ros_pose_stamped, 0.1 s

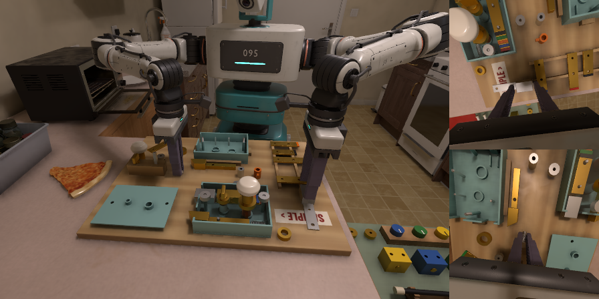R 482 -144 934, 0 0 -100, 99 11 0, 11. L 505 195 959, 0 0 -100, -100 -9 0, 53. Base. Camera 968 95 1331, -83 -18 -53, -22 98 0
right_pose: {position: {x: 0.4821, y: -0.1439, z: 0.9341}, orientation: {x: -0.667, y: -0.745, z: 0.000, w: 0.000}}
right_gripper: {position: 0.0106}
left_pose: {position: {x: 0.5049, y: 0.1949, z: 0.9589}, orientation: {x: -0.739, y: 0.674, z: -0.002, w: 0.001}}
left_gripper: {position: 0.0533}
base: {forward: 0.0000, left: 0.0000, turn_left: 0.000}

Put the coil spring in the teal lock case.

right_pose: {position: {x: 0.4815, y: -0.1422, z: 0.9386}, orientation: {x: -0.667, y: -0.745, z: -0.001, w: 0.000}}
right_gripper: {position: 0.0076}
left_pose: {position: {x: 0.5050, y: 0.1949, z: 0.9588}, orientation: {x: -0.739, y: 0.674, z: -0.002, w: 0.001}}
base: {forward: 0.0000, left: 0.0001, turn_left: 0.000}
